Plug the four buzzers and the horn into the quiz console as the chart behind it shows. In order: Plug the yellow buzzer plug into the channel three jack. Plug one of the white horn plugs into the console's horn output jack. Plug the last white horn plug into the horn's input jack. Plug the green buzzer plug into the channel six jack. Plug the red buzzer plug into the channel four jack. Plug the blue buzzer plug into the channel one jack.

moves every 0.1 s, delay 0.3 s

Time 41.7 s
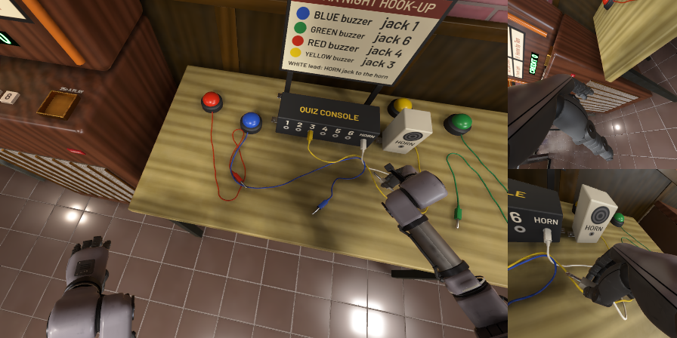C566 R613684317481598509585511552010t515534624i522559625m505559625r488542556l472540551e616631219 L397670250460592495517502402096t515512623i526395624m505394625r484394622l460398603e438642152

R524507523499533502500
R518509523500528502500
R512510521500518501500
R508509518500508500500
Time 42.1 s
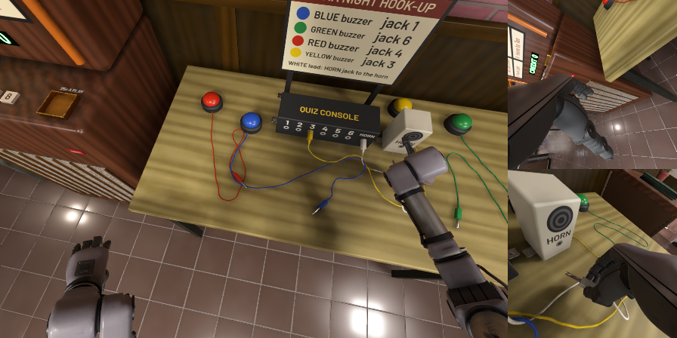C566 R625685325483597516598516509010t515534624i522559625m505559625r488542556l472540551e610634231 L397670250460592495517502402096t515512623i526395624m505394625r484394622l460398603e438642152

R503506511
hold
R500501500500500500500
hold
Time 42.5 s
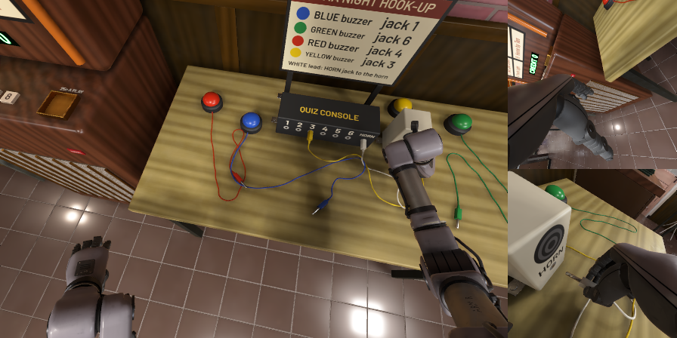C566 R631688334486597520597518482010t515534624i522559625m505559625r488542556l472540551e601635247 L397670250460592495517502402096t515512623i526395624m505394625r484394622l460398603e438642152

R500500501
R501500504
R502500508501499500500
R502500510
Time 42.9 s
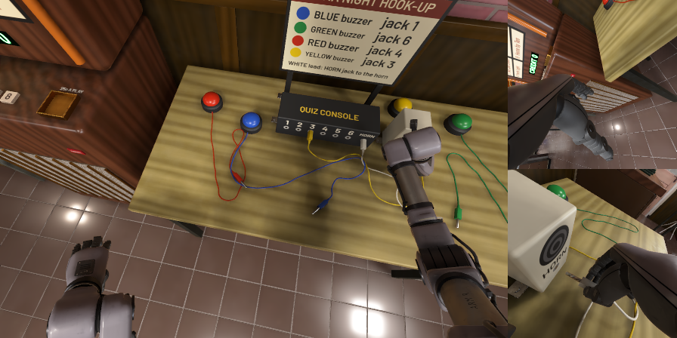C566 R631689335486597520597518482010t515534624i522559625m505559625r488542556l472540551e600635248 L397670250460592495517502402096t515512623i526395624m505394625r484394622l460398603e438642152

R502500510
R502500508
R502499507
R502500506
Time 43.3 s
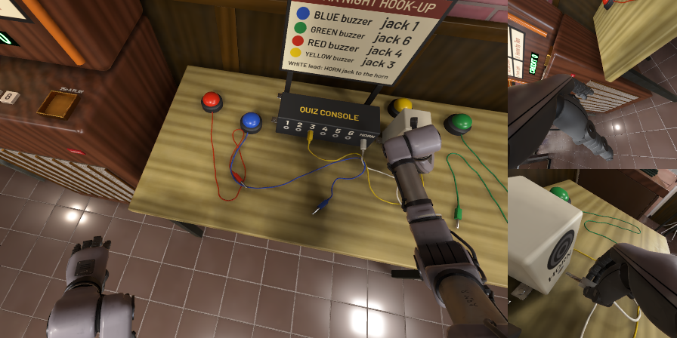C566 R632689337486597521597518483010t515534624i522559625m505559625r488542556l472540551e599634250 L397670250460592495517502402096t515512623i526395624m505394625r484394622l460398603e438642152

R501500506
hold
hold
hold
